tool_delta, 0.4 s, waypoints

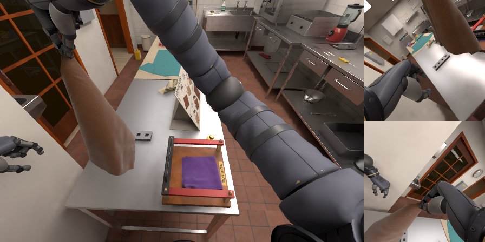R -241 111 320, -35 93 14, -86 -38 34, 0, tips 15 41 125, 17 51 126, 6 45 62, -10 43 56, -22 42 51. L -458 403 237, 9 96 25, -32 27 -91, 20, tips 15 -22 124, 15 -72 126, 6 -43 74, -10 -40 66, -21 -39 59. Base. Head -15 45. Camera 695, 0 71 71, 100 0 0

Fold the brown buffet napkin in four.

R512508503500501497500t501514495i502487495m500500500r500500500l501499500 L495516496500499497499t500500500i500500500m500500500r500500500l500500500 B501500490 E501500
